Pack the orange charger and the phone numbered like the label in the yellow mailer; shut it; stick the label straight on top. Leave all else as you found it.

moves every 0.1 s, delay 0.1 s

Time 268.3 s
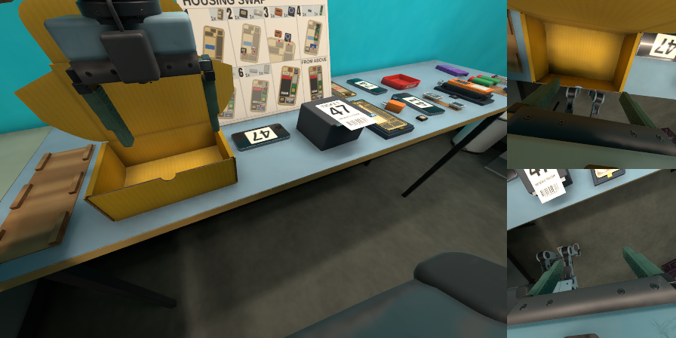C547 R586509301500600501595500531110e622476236 L471535301499600500595501531110e410501258 E483547

hold
R500498500 L500498500
R500493499e505499503 L500493499e501502503
R500487498e509495505 L501487499e502500504
R501483499e508488505 L501482499e503494502
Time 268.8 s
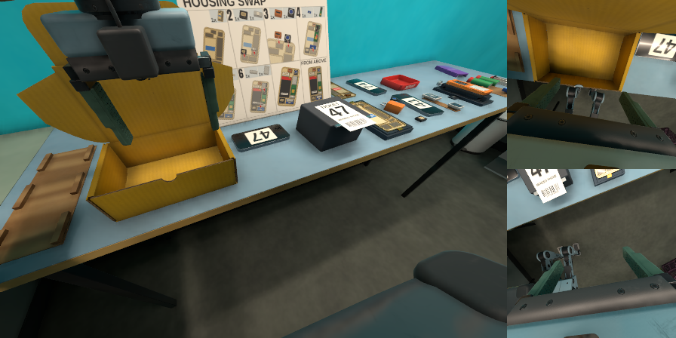C547 R585509301500600501595500531110e624478238 L471534301499600500595500531110e410504259 E483547

R501478500501500500500e506484504 L500478499e504489501
R500474500e503481504 L499474500501500500500e505486500
R500477500e502481502 L499477500e504485499
R500481500e502482502 L500481500e504485499
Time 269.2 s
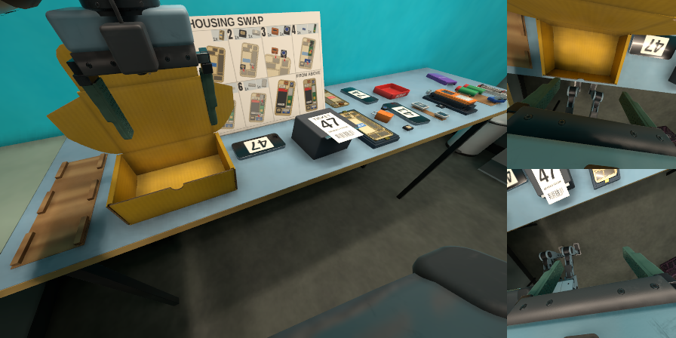C547 R585508304500600502595500531110e624480242 L470534304499600501595500531110e411508262 E483547

R500481500e502482502 L500481500e504485499
R500480500e501481501 L500480500e504484499
R500482500e501481501 L500482500e504484499
R500481500e501481501 L500482500e504484499
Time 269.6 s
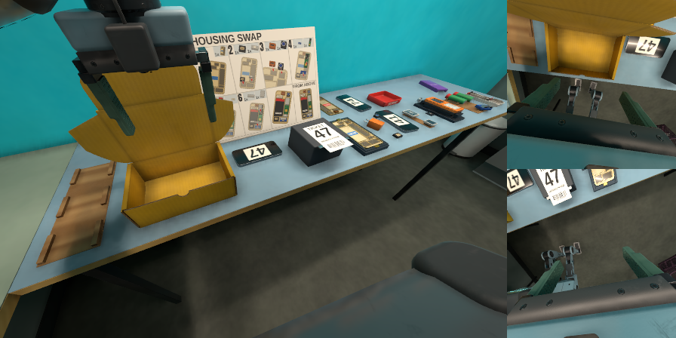C547 R584509307500600502595500531110e624481246 L469534307499600501595500531110e412511265 E483547

R500480500e500481501 L500480501e504483498
R500481500e500482501 L500481501e504483498
R500481501e500483502 L500481500e503484499
R500482501e501483502 L500483500e503485499
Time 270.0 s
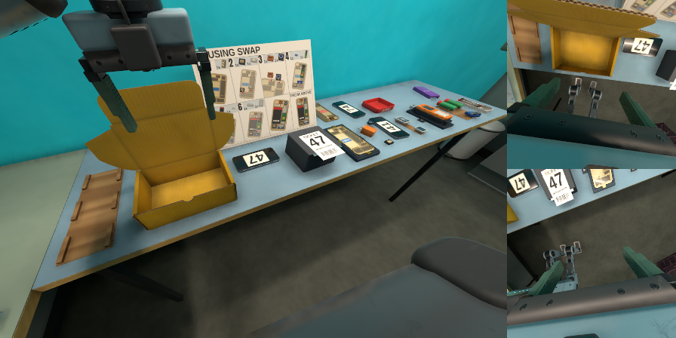C547 R583509309500600502595500531110e623482249 L468534310499600501595500531110e412512266 E483547

R499482500e500482501 L500482500e503484499
R499482500e500482501 L500481500e503483499
R500481500e500482502 L500481500e503483499
R500481501e501482502 L500482500e503484499
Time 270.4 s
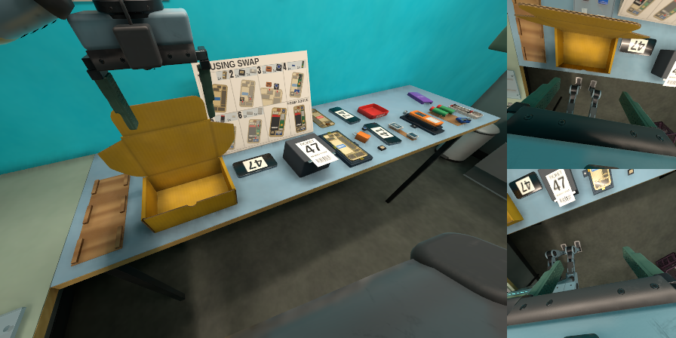C547 R582510312500600502595500531110e623483251 L467535312499600501595500531110e413513268 E483547

R500481501e501482502 L500482501499500500500e503484499
R500485501499500500500e502483502 L499485501e502486500
R500491501e502488502 L499491501e501491500
Re502495502
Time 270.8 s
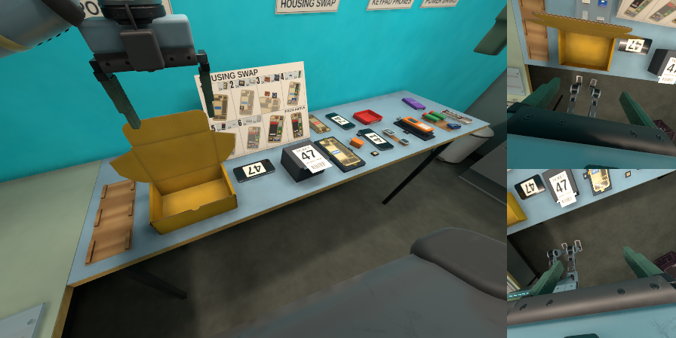C547 R581512314500600501595500531110e623484254 L467537314500600500595500531110e413516270 E483547

hold
R500499500
hold
hold
hold
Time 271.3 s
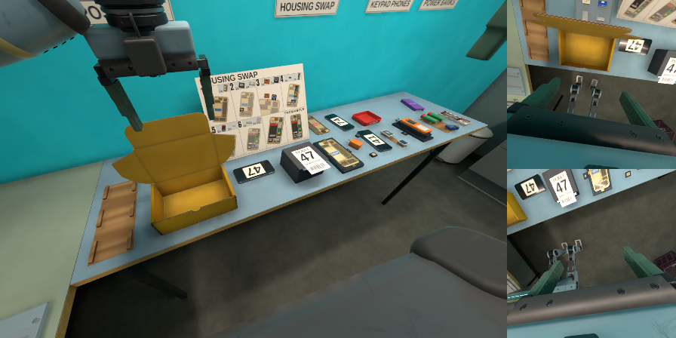C547 R581512314500600501595500531110e623484255 L466537315499600500595500531110e413516270 E483547

B500496500
B499489499
B499481498
B499475498
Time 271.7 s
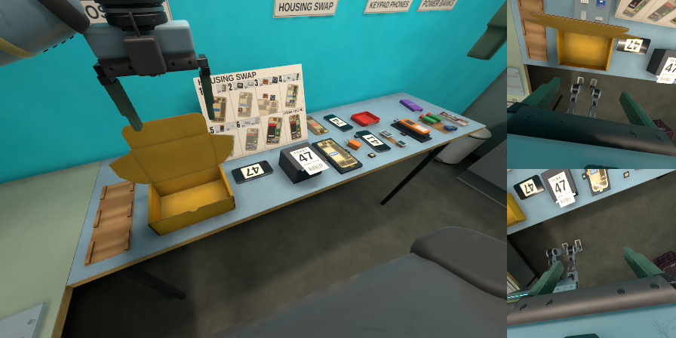C547 R581512314500600501595500531110e623484255 L467537315500600500595500531110e413516270 E483547

B499473498
B499476498
B499482499
B499491500
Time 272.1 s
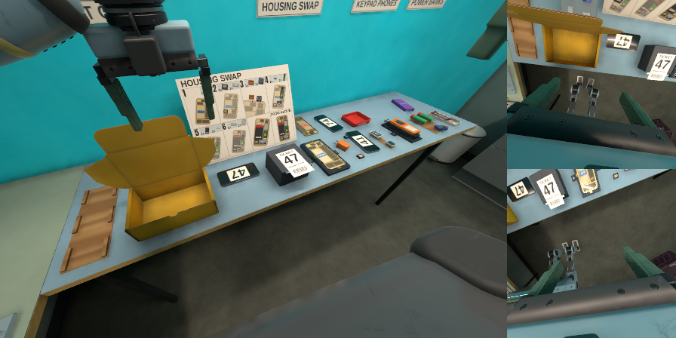C547 R581512314499600501595500531110e622484255 L466537314499600500595501531110e412516270 E483547

hold
hold
hold
hold
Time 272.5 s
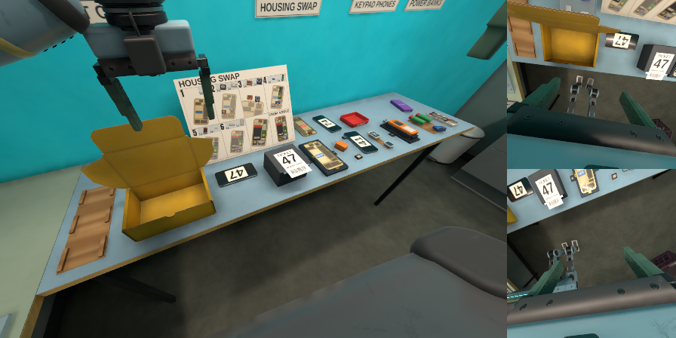C547 R581512314500600501595500531110e623484255 L466537315500600500595500531110e413516270 E483547

hold
hold
hold
hold
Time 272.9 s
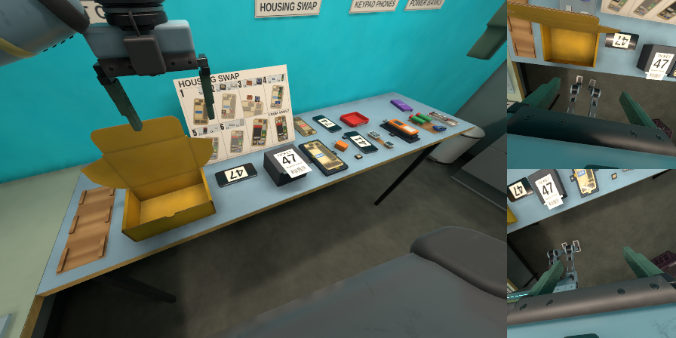C547 R581512314500600501595500531110e623484255 L466537315499600500595500531110e413516270 E483547

L501500500500500499500
L504500499500499498500
L507500498500498495500e497497498
L511499496499497492500e495497497
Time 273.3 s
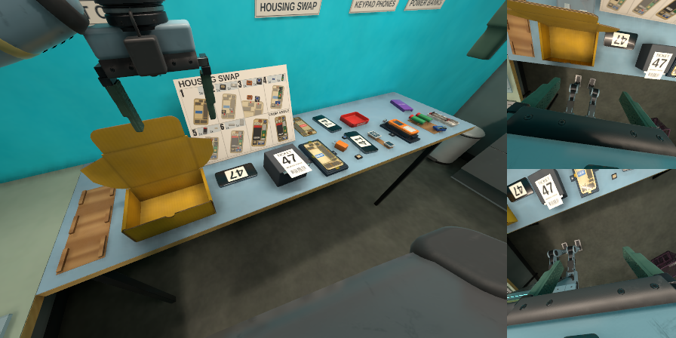C547 R581512314500600501595500531110e623484255 L468537314503600500595497532110e412516269 E483547

L514498494498495490500e494499497
L517497493498494488500e493497496
L520496491497493486500e491498495
L523493489495491483500e489499494
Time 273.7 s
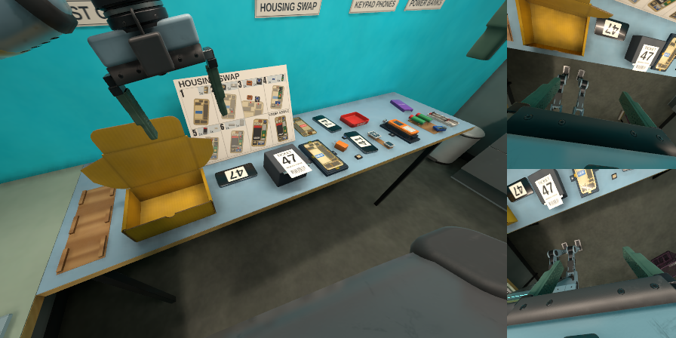C547 R581512314500600501595500531110e623484255 L476536311521598498589481541110e409515268 E483547

L526489487493489481500e489496493
L527486485490487480500e488496492
L529481483488486478500e488496492
L529476483485485477500e487497491
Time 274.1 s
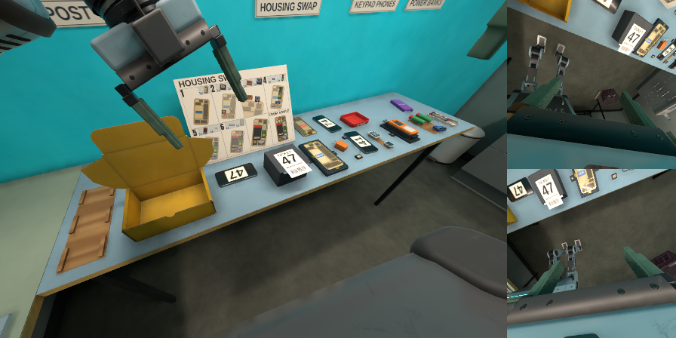C547 R581512314500600501595500531110e623484255 L488530304551586492571464560110e404514264 E483547

L527471483481483476500e486497490
L525467485478482475500e485497489
L522462487475481475500e484498488
L517458490472480475500e484497487
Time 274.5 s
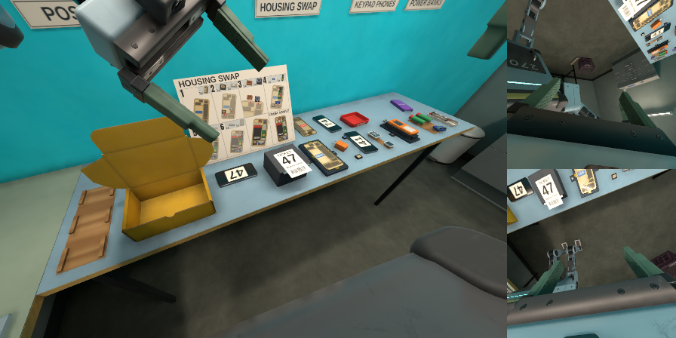C547 R581512314500600501595500531110e623484255 L499516297581557487537468587110e398512259 E483547

L512456495469480475500e484499487
L507455501466480475500e485499487
L501456507463480476500e485499486
L495459512462481476500e485500486
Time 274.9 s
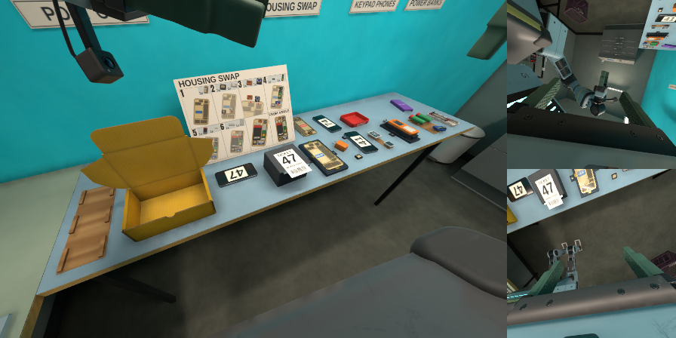C547 R581512314500600501595500531110e623484255 L503496297598518496502511599110e391511253 E483547

L489464518461482476500e486501487
L484470523461482477500e486499485
L479477526461483478500e487499485
L476484527462484478500e488500486
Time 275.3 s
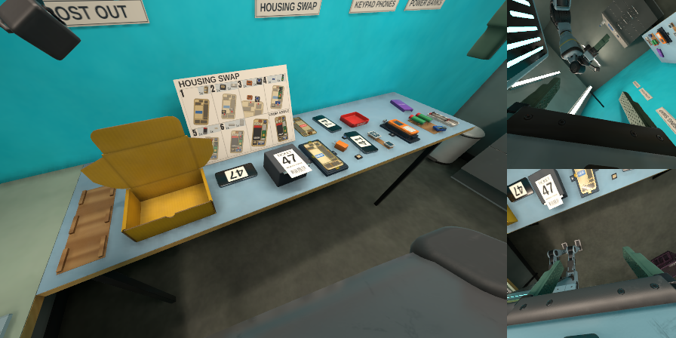C547 R581512314500600501595500531110e623484255 L496483307597489522491567573110e385510247 E483547

L473493528462484479500
L471500527464485480500
L471505524467486481500
L472511522469487483500
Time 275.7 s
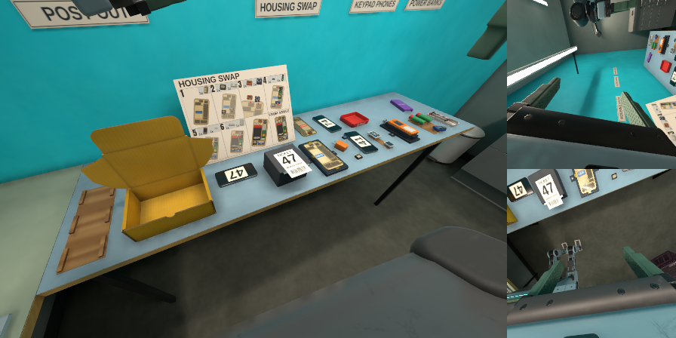C547 R581512314500600501595500531110e623484255 L484482318583481552506597525110e380511241 E483547

L473514519471488485500
L475516515474488486500
L479517511478489488500
L481517509481491490500e495503494
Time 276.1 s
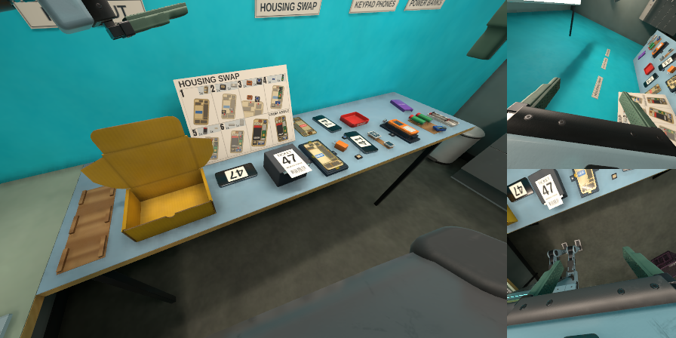C547 R581512314500600501595500531110e623484255 L473489325568490572526596489110e377510236 E483547

L484515506484493492500e496503495
L488513504488494494500e497502496
L492509503492496495500e498500497
L496505501496498497500e499499498
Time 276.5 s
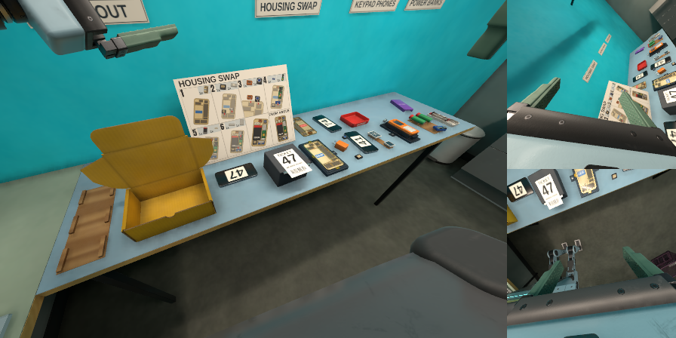C547 R581512314500600501595500531110e623484255 L467495328561498579538589473110e376511234 E483547

L498502500498499499500e500499499
hold
hold
hold
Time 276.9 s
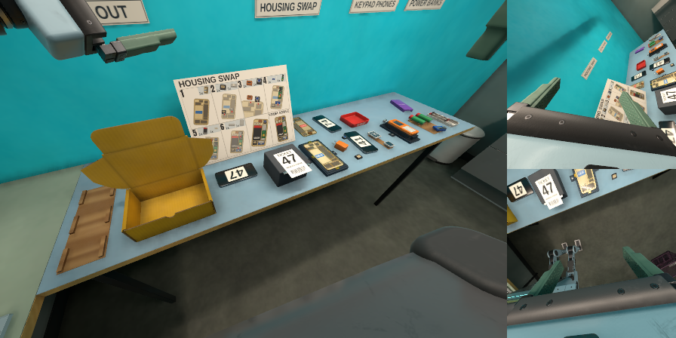C547 R581512314500600501595500531110e623484255 L466495328560498580539588472110e376511234 E483547

hold
R495498500502500504500
R483491499508500512500
R471482495513501521500
R467475491513501526500
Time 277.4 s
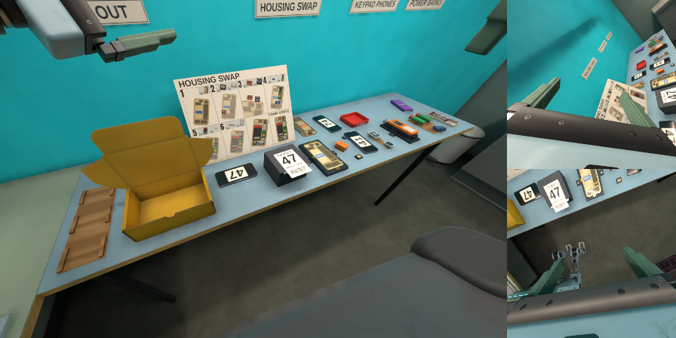C547 R576509314487599509595510531110e627488252 L466495328560498580539588472110e376511234 E483547

R473476491510500522500
R485487495505500512500
R495496499
hold
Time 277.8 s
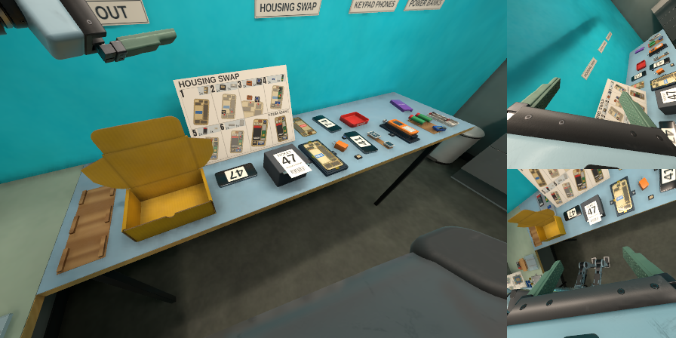C547 R567502311462590521590530533110e630492250 L466495328560498580539588472110e376511234 E483547

hold
hold
B502497499
B507491498
R501501501 B512485497
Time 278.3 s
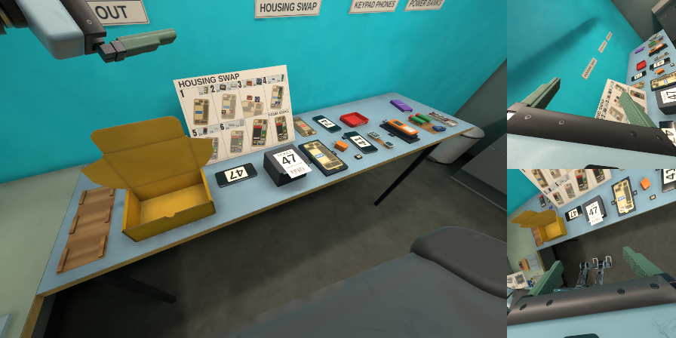C547 R567501311463590521590530533110e631492251 L466495328560498580539588472110e377511235 E483547

B513484497
B508490498
hold
hold
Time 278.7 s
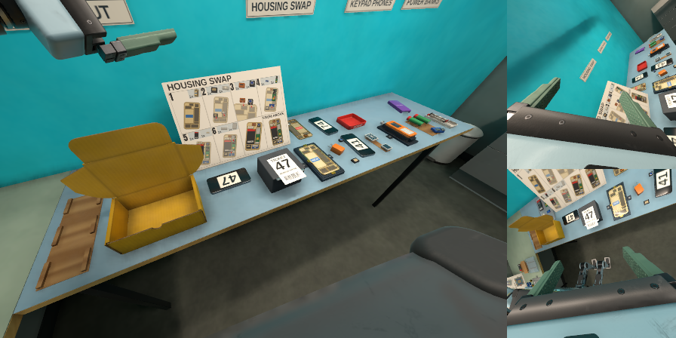C547 R567502311462590520590530532110e630492249 L467495328560499580539588472110e375511232 E483547

hold
hold
L502501503
hold
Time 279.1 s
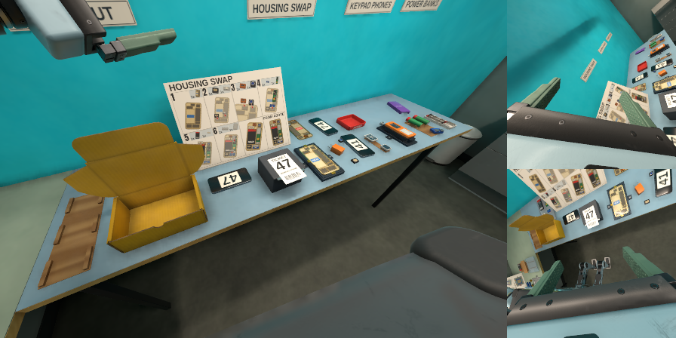C547 R567501311463590520590530533110e631492250 L466495328560498580539588472110e376511234 E483547

hold
hold
hold
hold
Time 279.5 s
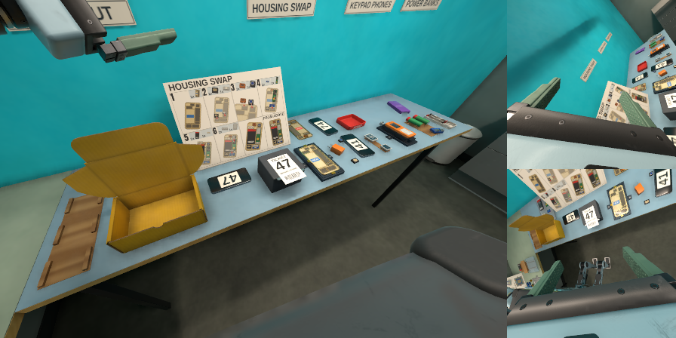C547 R567501311463590520590530533110e631492250 L466495328560498580539588472110e376511234 E483547

E509500
E530501
E551501
E558502
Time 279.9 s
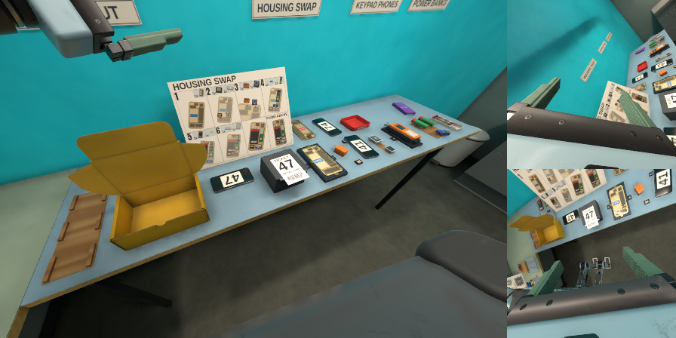C547 R572501306464590523592530526110e632492241 L473495330565498576537588470110e376511242 E487547

E543501
hold
hold
hold
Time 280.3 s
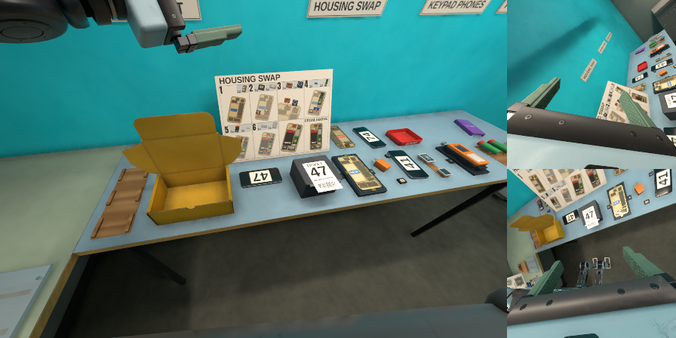C547 R585501292469590529595530510110e632492218 L491495333578498563531588464110e381511264 E497547

hold
hold
hold
R500504500502500500500 L501505500498499501500
R500508500505500501460 L503511500496499503478
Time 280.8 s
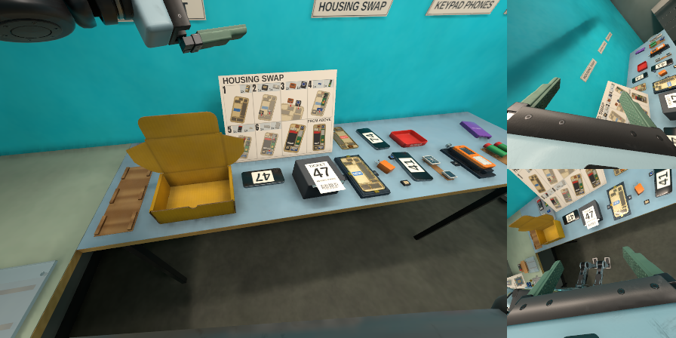C547 R585502292469590530595530510110e632493217 L492496333578500563531587463110e381511265 E497547

R500515500508500501460 L506520499494498505500
R499521500512500501460 L508529499491497507500
R499526500515499502460 L509537499487496508500
R499527500516499502500 L509539499486495509500
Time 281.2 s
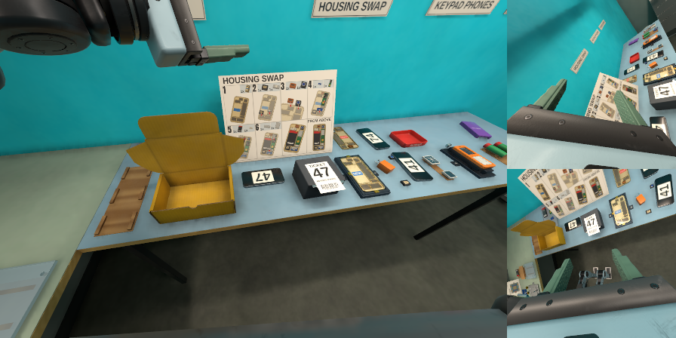C547 R585511292467583545594530515059e641508215 L495508333574516565524584452088e384507266 E497547

R499524501514499501500 L508534499488496509500
R499520502511499501500 L507528499491497507500e510498508
R498517502508499500500 L505525499492497506500e509502509
R500520506507499499500e496558548 L506528499490497507500
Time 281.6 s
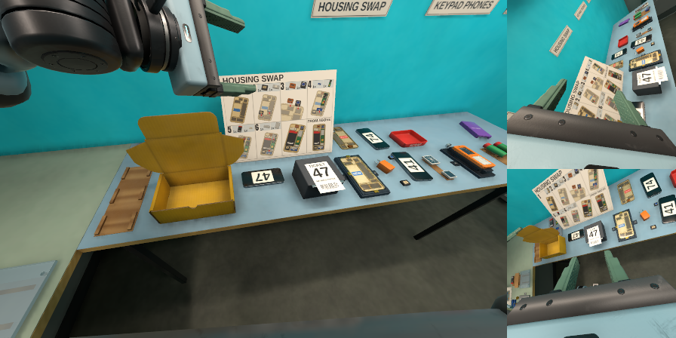C547 R584520292465573559593528522047e646535229 L498521332568534565518578440088e388506269 E497547

R506527512505498498500e491557541 L508535498488496508500
R512533520500497497500e492541519 L510540497487496510500
R516535528495497495500e497518501 L510543497485495510500
R518535532492496493500e501503495 L509542497485495510500
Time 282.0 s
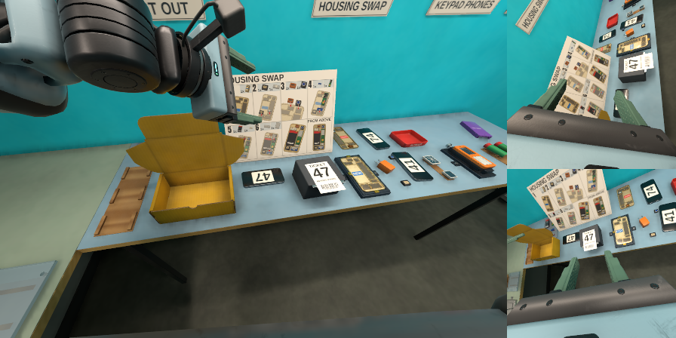C547 R588533301466574558594523526047e643554239 L502538331557556560512567427088e397503274 E497547

R519534533490495492500e502491497 L508543497485495510500
R520534534490496492500e501487502 L508542497486495511500
R520534534490496492500e498494512 L509540496486496510500
R521534534490496492500e493503524 L509540496486496510500
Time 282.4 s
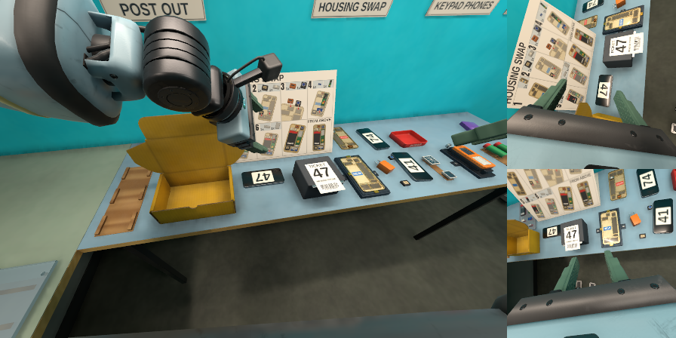C547 R597549316472585544594516530047e643551241 L506557330543576549509551414088e409504281 E497547

R521533535491496492500e489510530 L508540496486495510500
R520534535491496492500e488508529 L508541496486495510500
R520534535490496492500e486506530 L508540498486495510500
R521534535490496492500e485501531 L506538502485495510500
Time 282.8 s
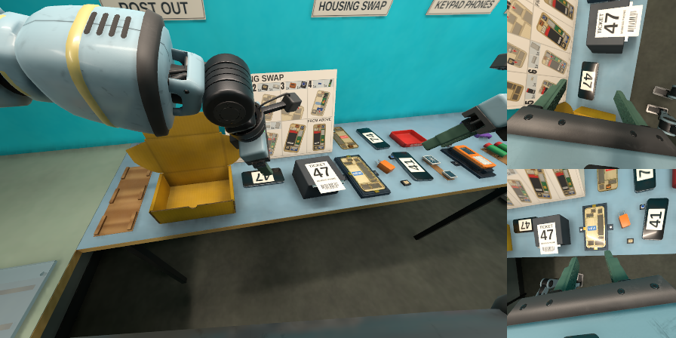C547 R605564331480594529594509534047e638555255 L509575329527590534509532406088e423509287 E497547

R521534535490496492500e483501531 L503534510486495510500
R522533535491496492500e480502532 L500529518486496510500
R521532534491496493500 L497525525487496510500
R520531533491496493500 L496522528488496509500
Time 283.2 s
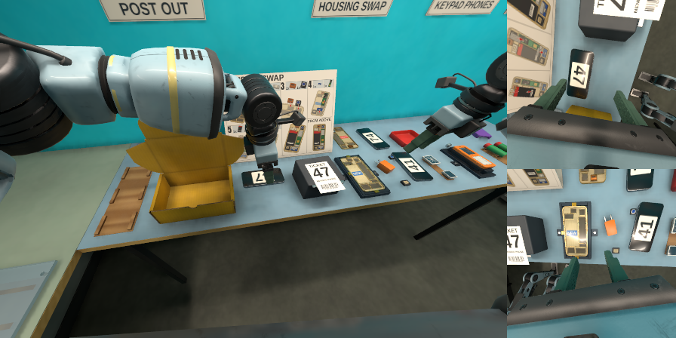C547 R613578344489598515592505539047e632555265 L510587334512598516512515402088e433516291 E497547

R518532530492497493500 L495523527489496508500
R516532527493497493500 L495525523492497506500
R513532520495498495500 L497527515495498504500
R509530513497499497500 L498526508498498502500
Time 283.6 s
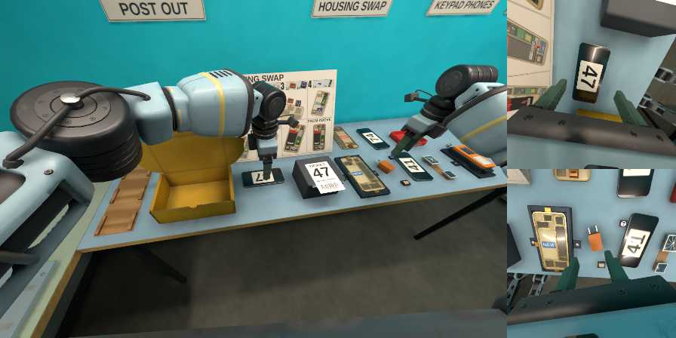C547 R621594357498600501590501544047e617555282 L508599345501600500516500401088e451533293 E497547

R505525506 L499520504
R502518502 L499513502
R501510500501500499500 L500507500500500500500
R501504500
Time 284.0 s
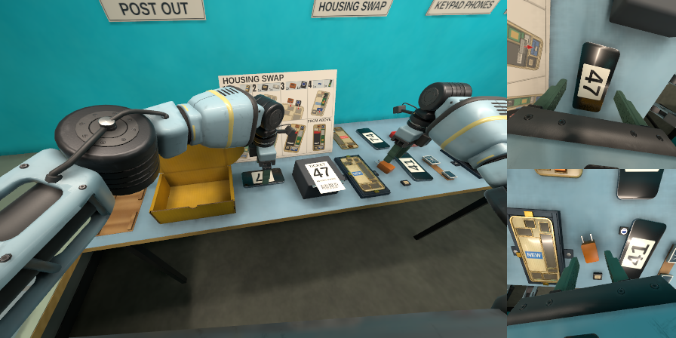C547 R622603359500600500590500544047e614557283 L508606346500600500517500401088e453537293 E497547

R501501500
hold
hold
R500500500
R499504499 L501503500
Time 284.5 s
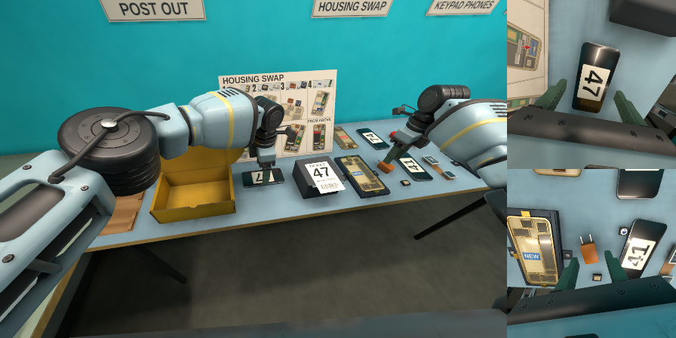C547 R622603359500600500590500544047e615558283 L508606346500600500517500401088e453538293 E497547

R499508498 L503508500
R500512498 L503513500
R500514498 L502514500e505505499
R500512499500499500500 L501512500
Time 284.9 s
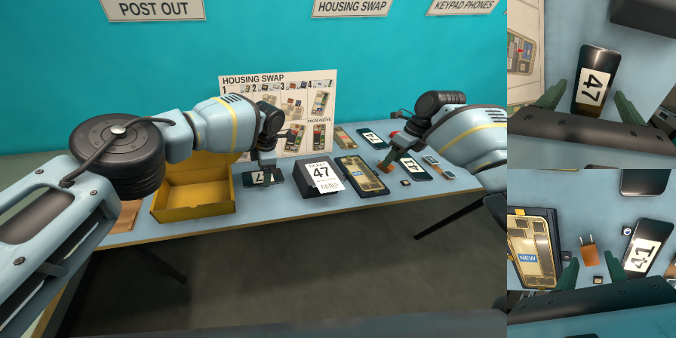C547 R622607358500600500590500544047e615559282 L509610346500600500517500401088e454540293 E497547

R500509500 L501508500
hold
R500501500 L500501500
hold
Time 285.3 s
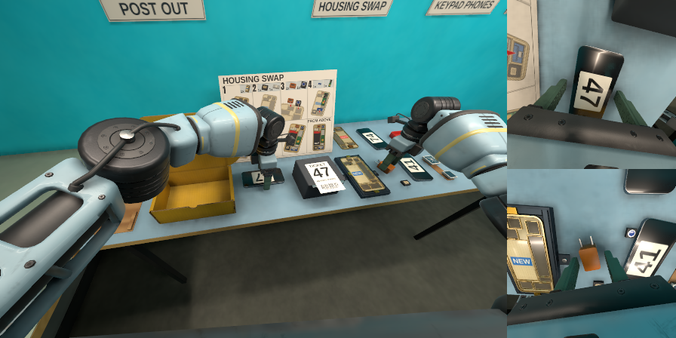C547 R622610358500600500589500545047e615561281 L509613346500600500517500401088e456541293 E497547

R500500500500500500460 L500500500500500500460
R500500500500500500460 L500500500500500501460
R500500500500500500460 L500500500500500500460
L500500500500500500460
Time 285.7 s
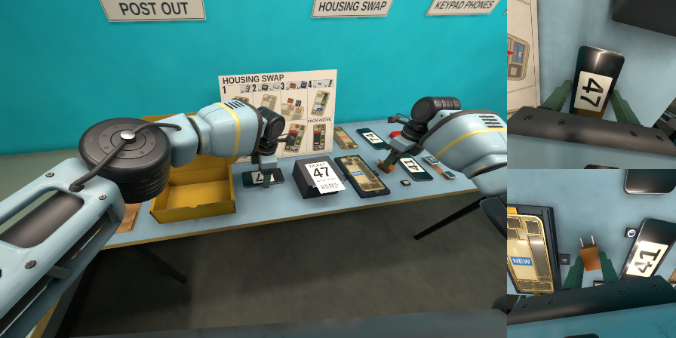C547 R622610358500600500589500545029e615561281 L509613346500600500517500401068e456541293 E497547

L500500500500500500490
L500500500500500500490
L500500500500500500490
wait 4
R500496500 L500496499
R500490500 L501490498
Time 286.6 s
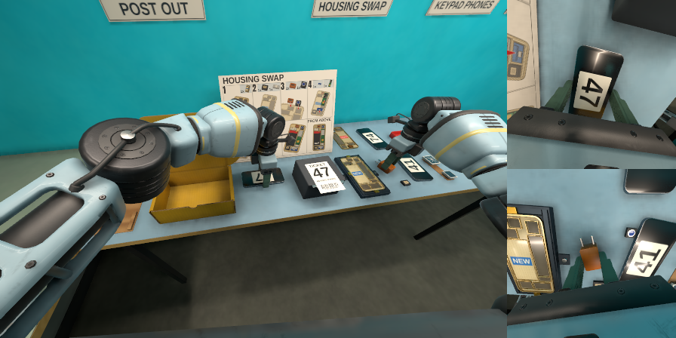C547 R622610358500600500589500545029e615561281 L509613346500600500517500401068e456541293 E497547

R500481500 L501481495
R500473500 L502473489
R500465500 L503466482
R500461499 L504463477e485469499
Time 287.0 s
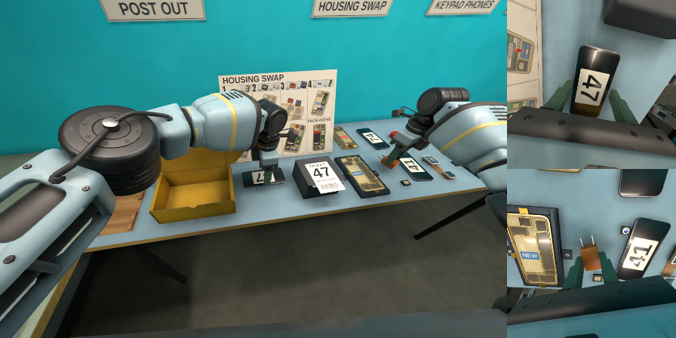C547 R622600358500600500589500545029e615556282 L510603343500600500517500401068e451533293 E497547

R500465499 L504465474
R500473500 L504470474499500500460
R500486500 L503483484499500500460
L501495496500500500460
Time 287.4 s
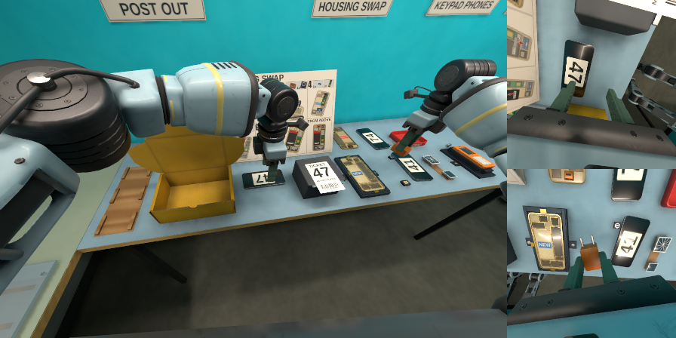C547 R622587358500600500589500545029e615551284 L512589332500600500517500401050e446522293 E497547

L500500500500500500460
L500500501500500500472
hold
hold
